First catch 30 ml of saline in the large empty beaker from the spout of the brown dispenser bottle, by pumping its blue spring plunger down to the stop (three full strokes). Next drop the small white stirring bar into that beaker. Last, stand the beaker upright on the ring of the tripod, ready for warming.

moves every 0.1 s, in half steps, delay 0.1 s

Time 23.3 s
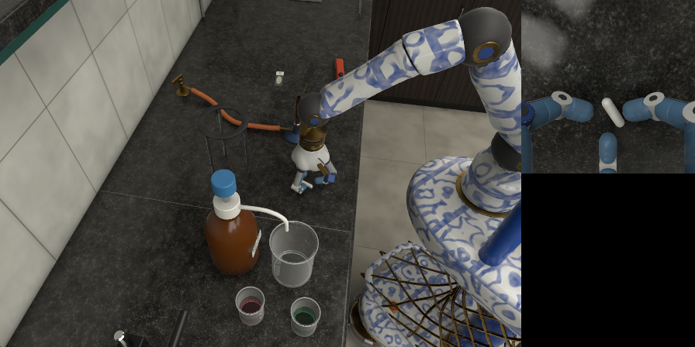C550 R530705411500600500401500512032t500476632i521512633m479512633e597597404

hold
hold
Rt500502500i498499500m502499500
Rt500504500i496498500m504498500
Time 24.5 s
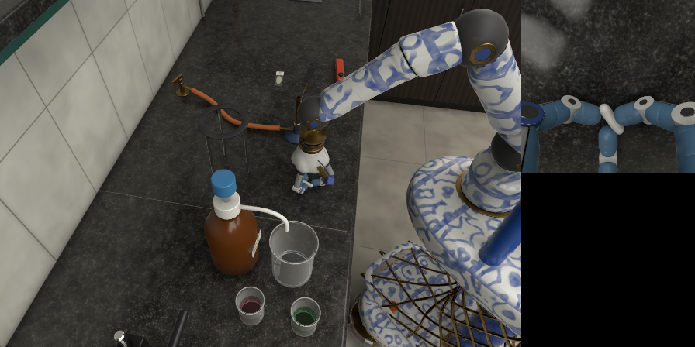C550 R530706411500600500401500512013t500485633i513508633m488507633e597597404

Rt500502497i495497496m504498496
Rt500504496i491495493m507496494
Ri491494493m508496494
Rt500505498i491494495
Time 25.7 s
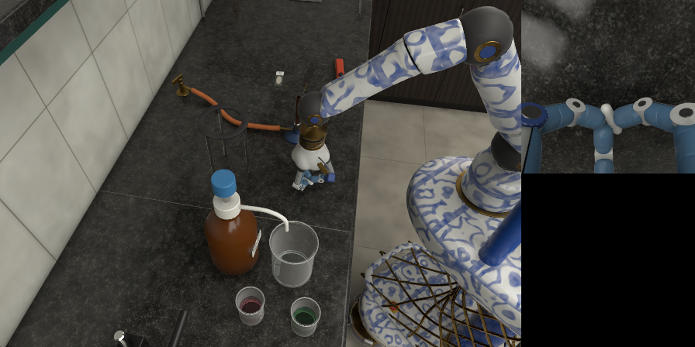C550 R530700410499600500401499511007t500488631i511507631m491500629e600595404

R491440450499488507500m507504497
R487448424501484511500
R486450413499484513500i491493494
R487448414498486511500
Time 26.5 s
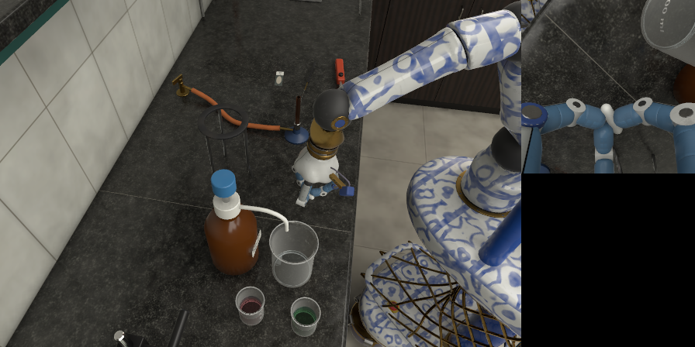C550 R525676377486599498401486492007t500488631i512508631m491501630e610590395

R485458415499490507500i491492494
R482466415499490510500
R477478414499488510500m508504496
R478490419499486510500
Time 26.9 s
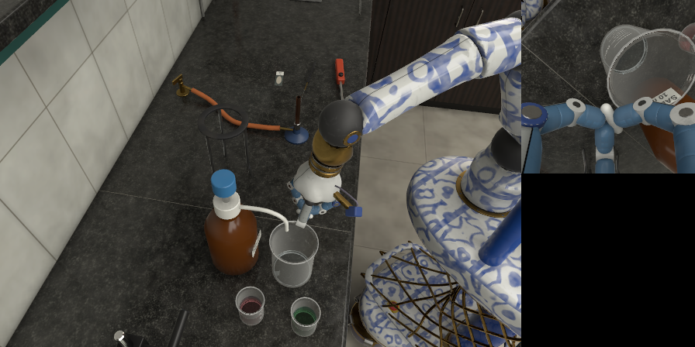C550 R521668358480598497403480484007t500488631i512507631m491502631e608591390

R484510446499490507500
R491524474499496504500i491493493
R497520492497498503500
hold
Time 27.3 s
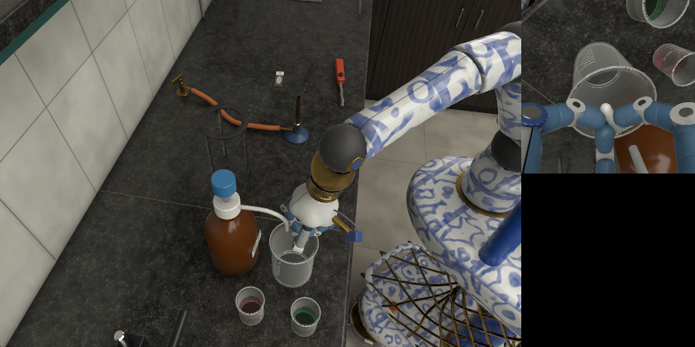C550 R519671350477597495405476479007t500488631i512507631m491502630e605593387

hold
hold
Rt500502498i493495495m506503497
R500498500t500501499i497498498m502501499
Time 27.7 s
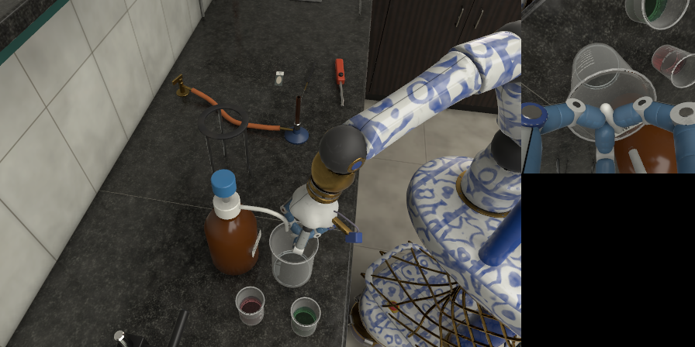C550 R519671350476597495405476479007t500488631i512507631m491502630e606593387

R500496500t500499500i500500501m499500500
R500494500t500498500i501500500m499501500
R502490501t500498500i502501500m498502500
R502484501t500497500m497502500
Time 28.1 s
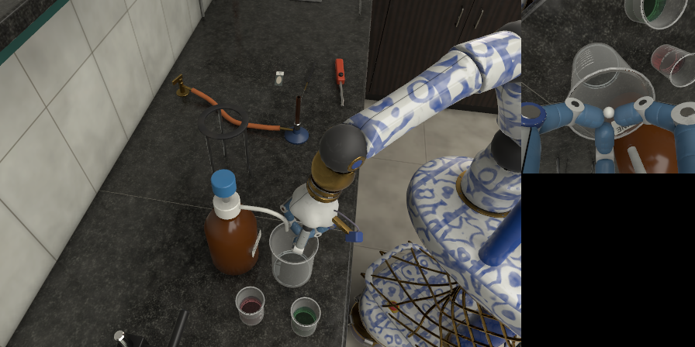C550 R519670350476597495405476479010t500486631i513507631m490502630e606593387

R502474501t500494501i505503500m492505501
R504470501t500488502i510506501m488509502
R504480501t500484502i514508503m485511502
Rt500487502i510506501m489509501
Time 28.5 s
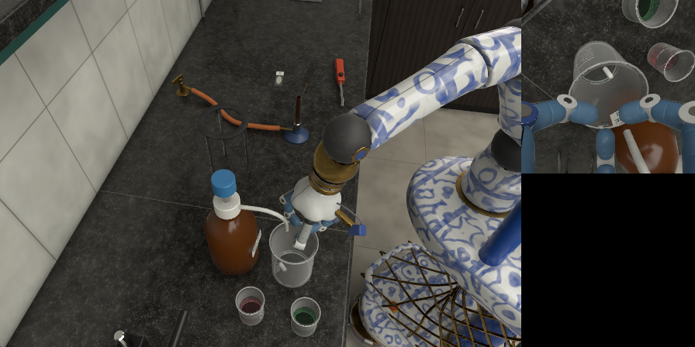C550 R520665350476597494405476479033t500475632i522512632m479510632e607592388

hold
Rm497503500
hold
Rt500500499
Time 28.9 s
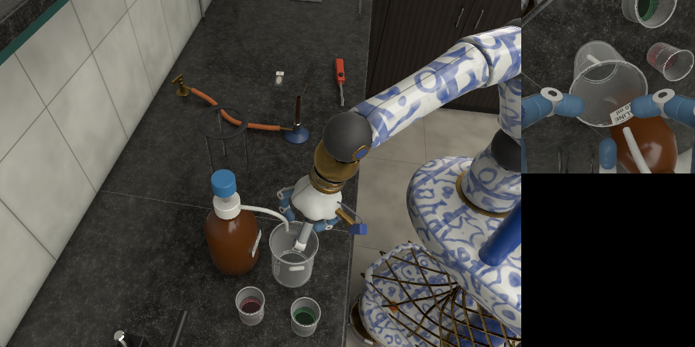C550 R520665350476597495405476479047t500468634i527516633m473516632e607592388

hold
hold
Rt500499501i502501502m498501502
Rt500496506i507504509m493504509
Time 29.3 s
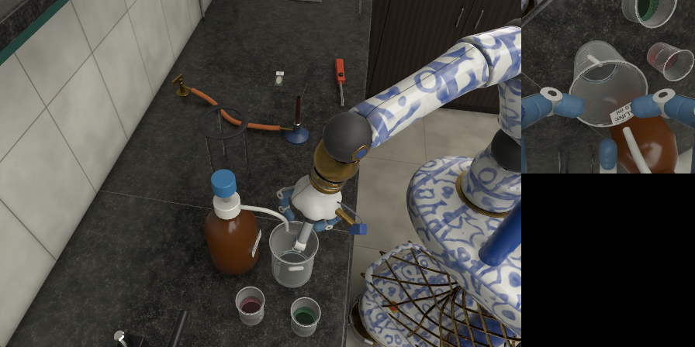C550 R520665350476597495405476479048t500468633i528516633m472516633e607592388

Rt500489513i508505512m492505512
Rt500485512i510506510m490506510
Rt500482507i515509506m485509506
R500498500t500483502i517510503m483510503
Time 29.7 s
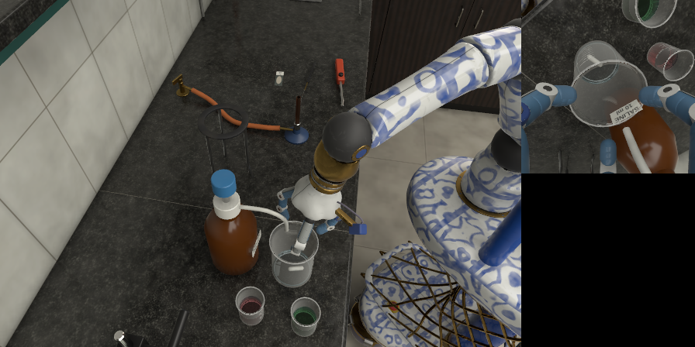C550 R520665350476597495405476479077t500452646i540523645m460523645e607592388

Rt500483500i519511501m481511501
Rt500481500i517510500m483510500
Rt500479500i517510500m483509500
Rt500483500i514508500m486508500
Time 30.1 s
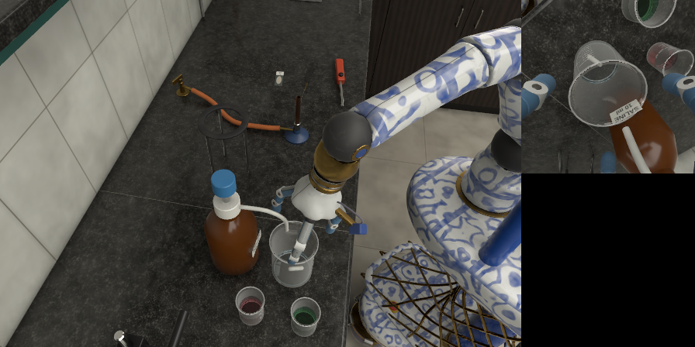C550 R520665350476597495405476479127t500429647i562536647m438536647e607592387

hold
hold
R507506501499502507500t500509500i495497500m505497500
R516512500498504517500i491495500m509495500
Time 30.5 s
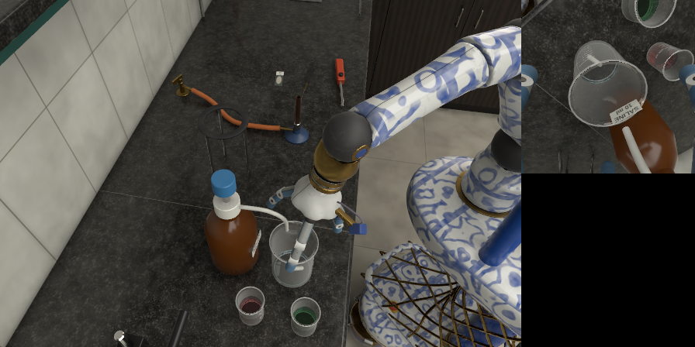C550 R520666350474597494406474480142t500421647i570540647m430540647e608591388

R523518501497506527500t500506500m506497500
R526522501497506534500t500502499i497498499m503498499
R527524503495506536500i499499500m502499500
R530522502495506536500t500501500
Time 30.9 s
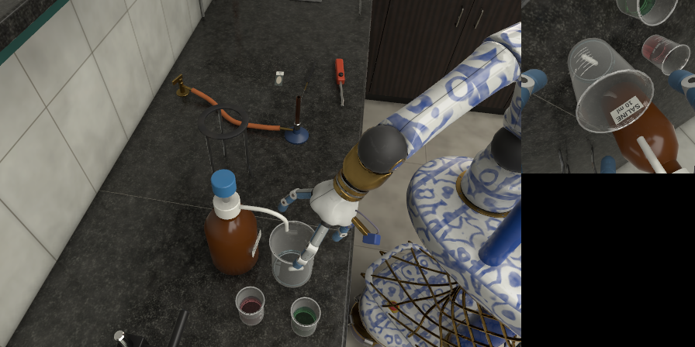C550 R524670351452588494414452485127t500428646i562536647m438536647e621586390

R530522502497508534500t500500501i496497501m504498501
R528524501495508533500t500505502i490495502m510494502
R525524498495506530500t500501500i498499500m502499500
R525522498497504527500i503502499m497501499e524498481
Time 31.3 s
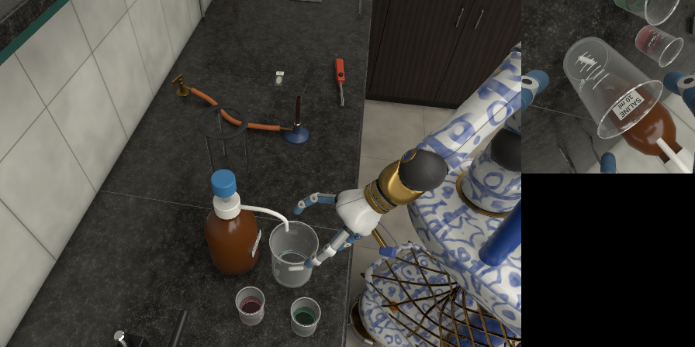C550 R529675351432573494427432492116t500431648i556532648m444532648e630584389

R518524500497506527500t500498499
R511528499496506529500m496502499
R493530496496504523500
R471530493
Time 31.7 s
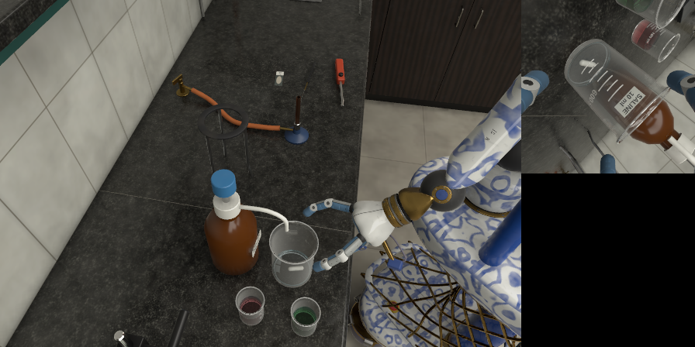C550 R531681351419559495441419496125t500429647i561535647m439535647e629585383

R461528495499500504500
R464524498
R476516500e482512478
hold
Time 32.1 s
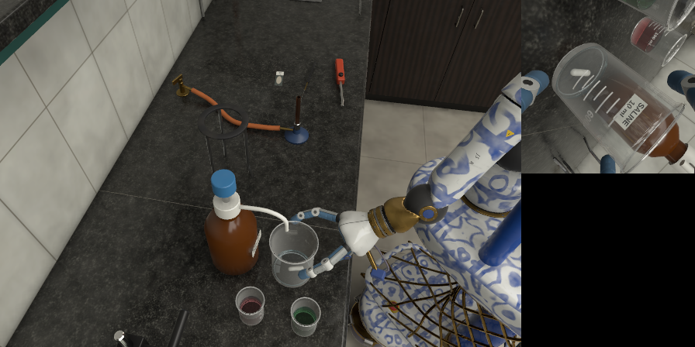C550 R524686350418558495442418496125t500429647i561535647m439535646e623589377

hold
hold
Rt500501500
Rt500512502
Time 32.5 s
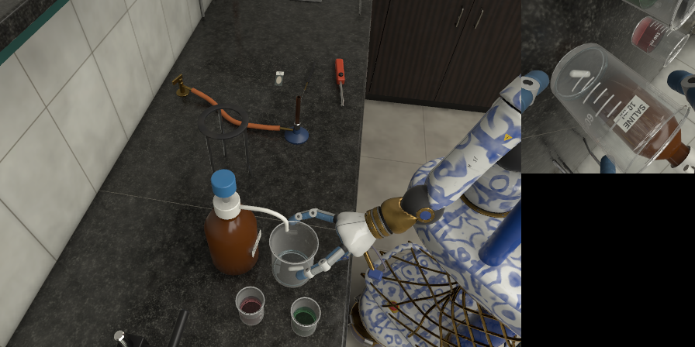C550 R524686350418557495443418496125t500430647i561535647m439535646e623589376

hold
Rt500510502
Rt500506500
hold
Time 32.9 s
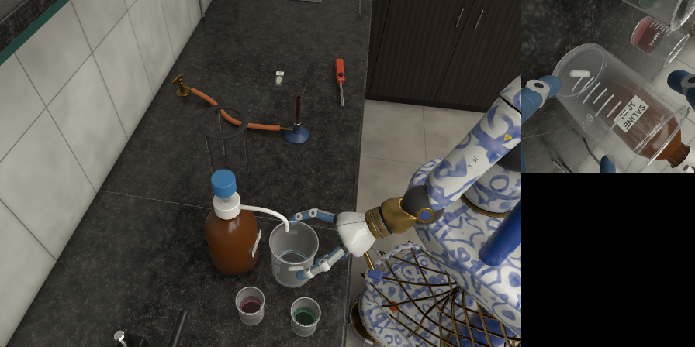C550 R524686350418557495443418496117t500442649i561535647m439535646e623589376

Rt500503499
Rt500503499
Rt500504499
Rt500504499
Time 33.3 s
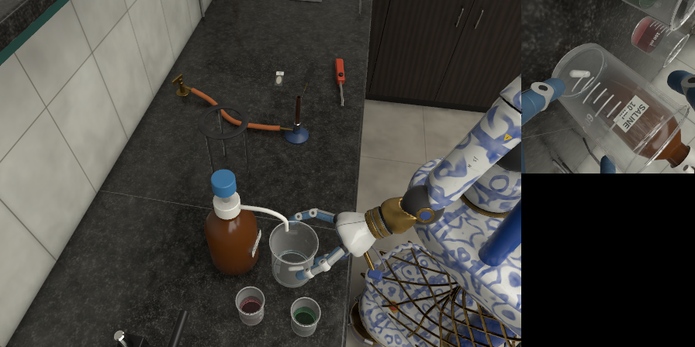C550 R524686350418557495443418496114t500446648i561535647m439535646e623589376

Rt500504499
Rt500504499
Rt500504499
Rt500504499i495497501m506497501
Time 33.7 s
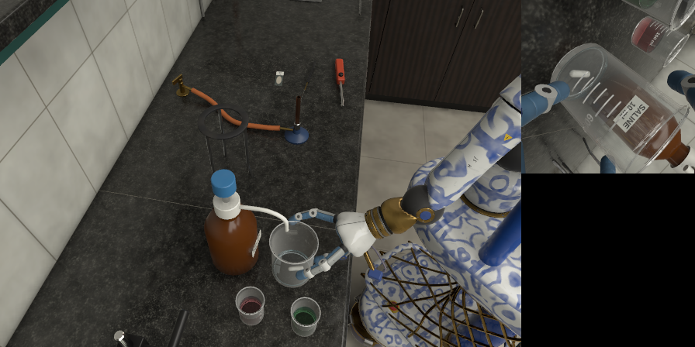C550 R524686350418557495443418496111t500451646i561535647m439535646e623589376

Ri492495502m508496502
Ri492495502m508496502
Ri492495501m508495501
Ri492495501m508495501
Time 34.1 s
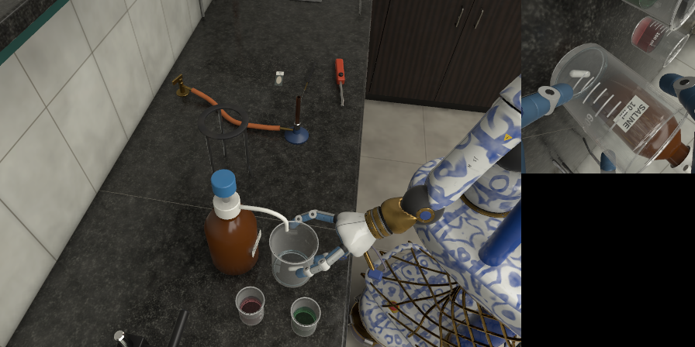C550 R524686350418557495443418496097t500454646i553530648m447531648e623589376

Rt500499501i492496501m508495501
Ri492496500m508495500
Rt500498501i492496500m508496500
Ri492496500
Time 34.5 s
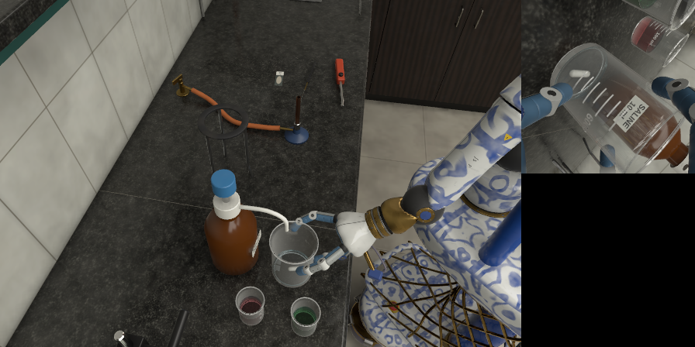C550 R524686350418557495443418496090t500453647i548527649m452527649e623589376

Ri492497500
hold
Ri493498500m507498500
hold
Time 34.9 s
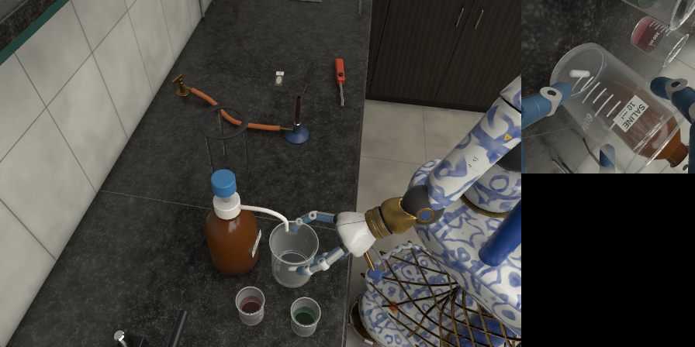C550 R524686350418557495443418496090t500452647i548527649m452527649e623589376

R500498500
R500484500
R500472500
R500478500
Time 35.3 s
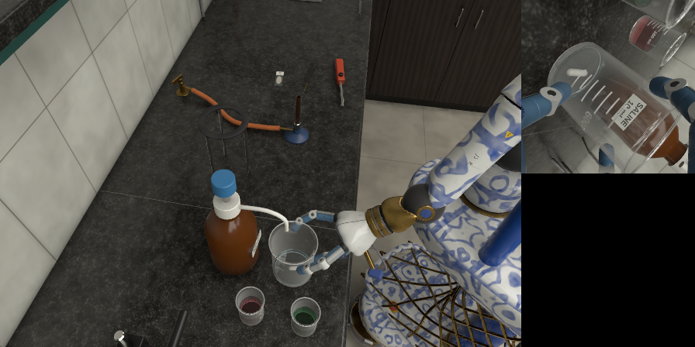C550 R524683350418557495443418496086t500452647i546525649m454525649e624588378

R500492500
hold
hold
Rt500492500i508504500m492504500
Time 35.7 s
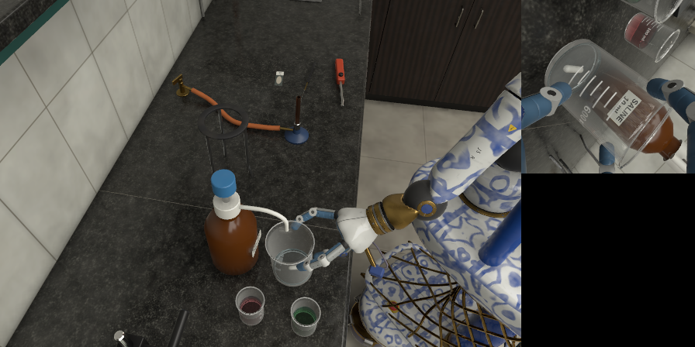C550 R524682350418558495443418496085t500452647i545525649m454525649e625587378

hold
Ri508505499m492505499
Ri508505499m492506499
Ri507505499m492506499
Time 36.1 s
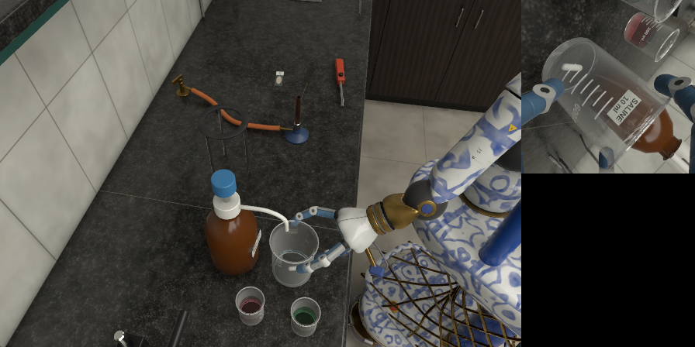C550 R524682350418557495443418496103t500444647i554529648m446530648e625587378

Ri505504499m495504499
hold
Ri500501499m501501499
Rm501500499
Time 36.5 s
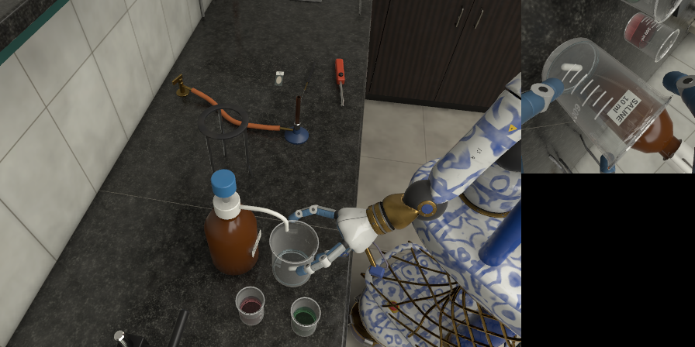C550 R524682350418557495443418496111t500444647i558533648m441533647e625587378

hold
Rt500501500
hold
R500500500t500500499
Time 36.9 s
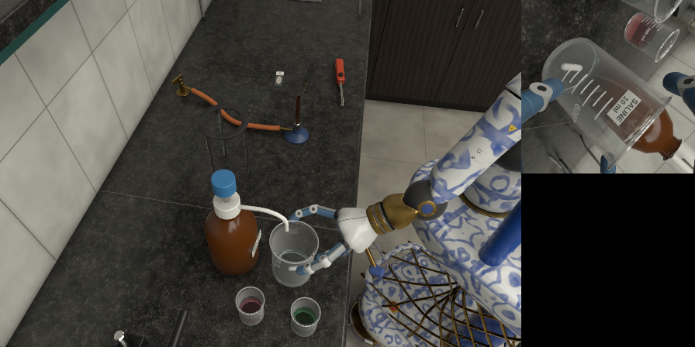C550 R524682350418557495443418496110t500444647i558533647m442533647e625587378

R497508500t500499500
R495514503t500499500
R495518503
R496516502
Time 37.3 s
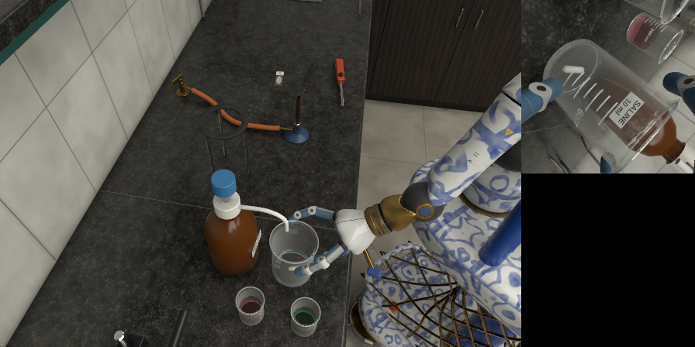C550 R523685350418557495443418496111t500444647i558533647m442533647e623588377

R497508500
hold
hold
Ri493496500m508495500
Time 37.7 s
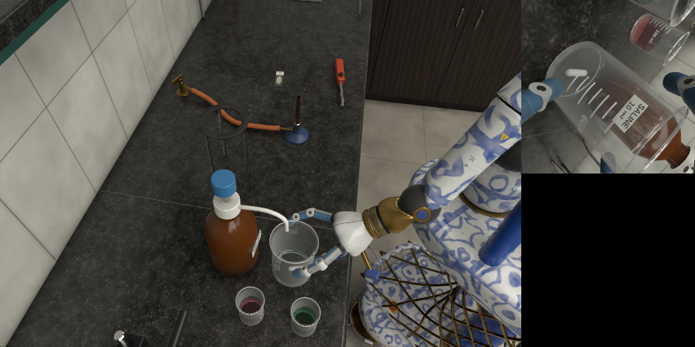C550 R522686350418557495443418496111t500444647i558533647m442533647e622589376

Ri486492501m514492501
Ri486492501m514492501
Ri486492500m514492500
Ri486493500m514493500
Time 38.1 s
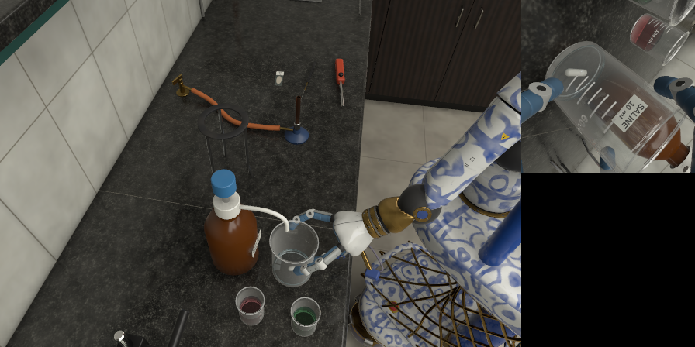C550 R522686350418557495443418496098t500443647i550528648m450528647e622589376

hold
Ri486495500m513495500
Rt500502500
Rt500503500
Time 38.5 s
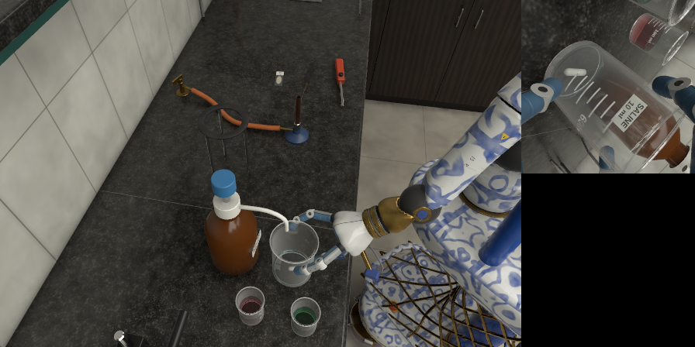C550 R522686350418557495443418496097t500443647i550527648m450527647e622589377

hold
hold
R500494500
R500486500
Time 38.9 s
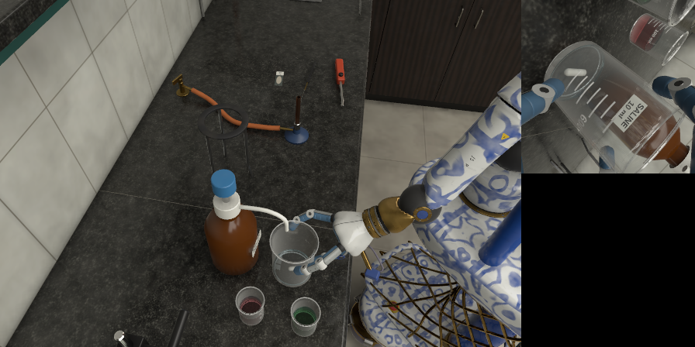C550 R522685350418557495443418496096t500445647i550526648m450526647e622589377

R500482500
R499480502
R499486502
R502494501
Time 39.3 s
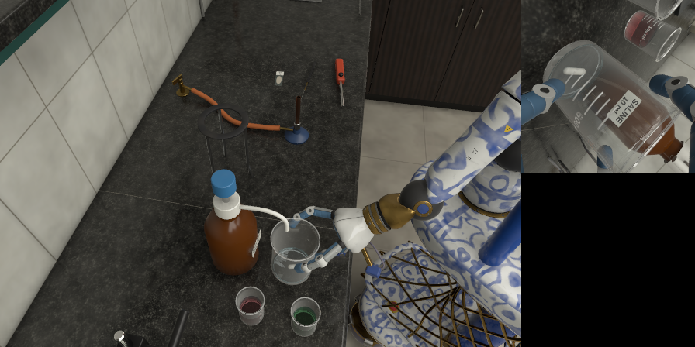C550 R522682351418558495443418496094t500445647i549524648m450524647e624588378

hold
hold
R502492515500502500500
R501486535500504500500
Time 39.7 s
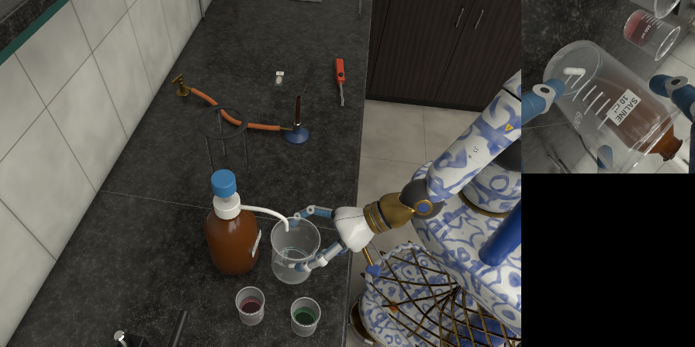C550 R522682352418558495442418496094t500445647i549524648m450524647e625587379

R495488560500506500500
R489496579498508499500
R484492587498508499500
R481484588500508500500
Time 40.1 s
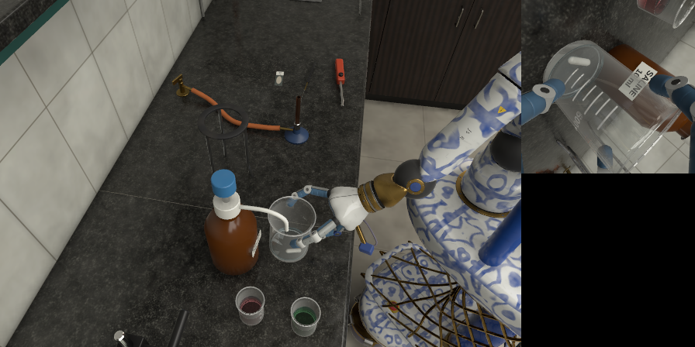C550 R520680368419558499442419500094t500445647i549524648m450524647e625585386

R478470582500510500500e511492523
R476458575501508498500e517492520
R474442563501506498500e521492519
R474436554500506500500e522494511
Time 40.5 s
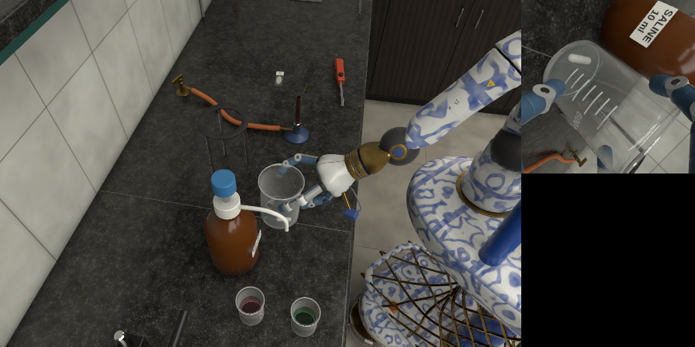C550 R515671384419559504441419503094t500445647i549524648m450524647e628584391

R478440534
R483448517
R485452508502502501500
R485450508
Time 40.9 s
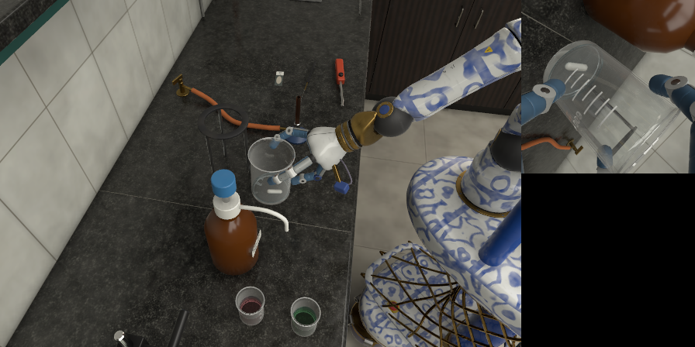C550 R511660389419559505441419504094t500446647i549524648m450524647e632583393

R481434507500502500500
R476418506
R471414509
R466416518500500500500
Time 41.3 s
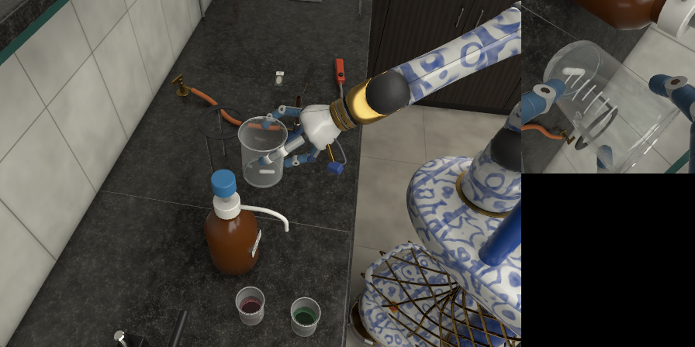C550 R506644391420559506441419504094t500446647i549524648m450524647e633582397

R461426532
R456436544500502500500
R454452555
R453466565500504503500
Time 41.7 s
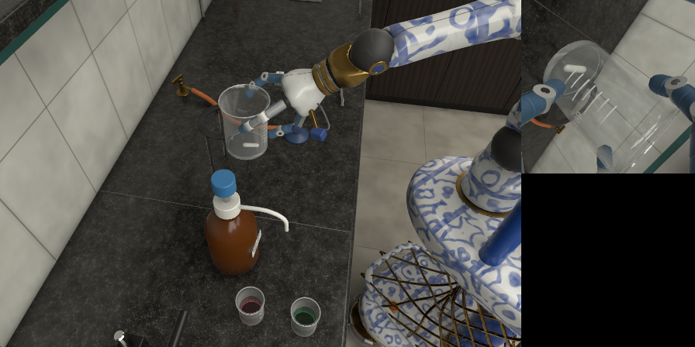C550 R497630400420560506440420505094t500446647i549524648m450524647e627583397

R454478571500504503500
R455490572500504500500
R460504569
R467516562500502503500
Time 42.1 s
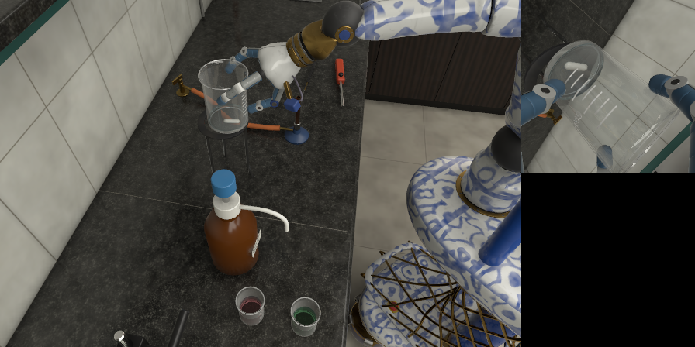C550 R487628415421561508440420507094t500446647i549524648m450524647e617586399

R481524539500502503500
R493528517
R499518504
hold
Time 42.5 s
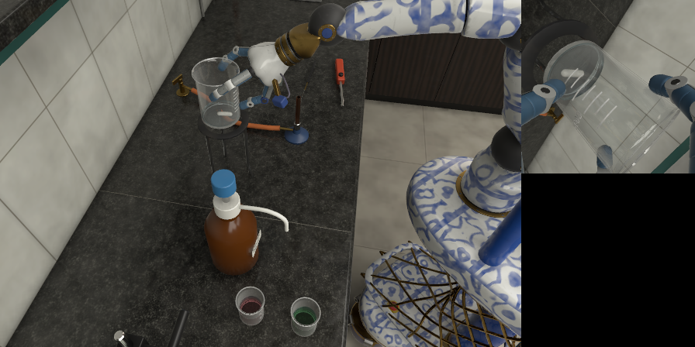C550 R484633421420560509441420507094t500446647i549524648m450524647e613588401

hold
R503498500
R503500500
R504506501500500497500
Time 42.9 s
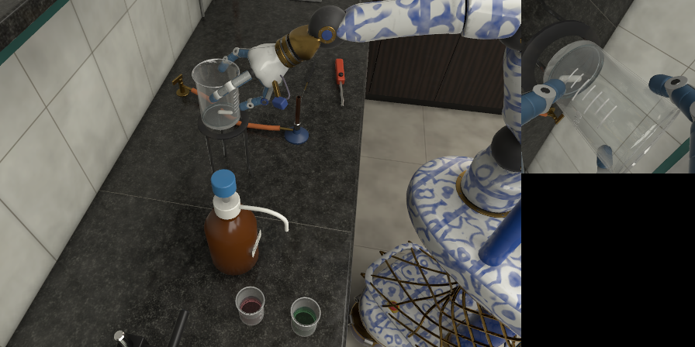C550 R484633421420560509441420507094t500446647i549524648m450524647e614588401

R506512502
R503514503
R502512501
R502506501
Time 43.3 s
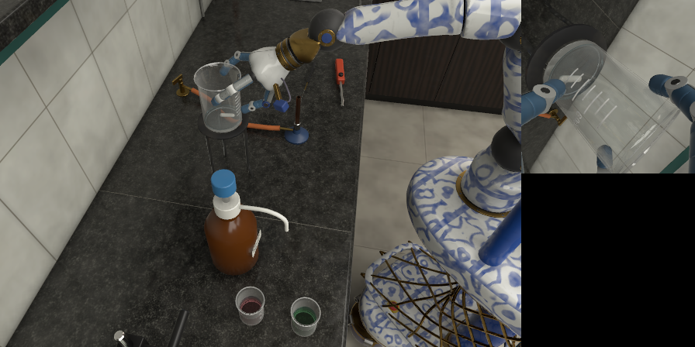C550 R485636421421561509440421507094t500446647i549524648m450524647e613588401

hold
hold
hold
R499500502498500499500
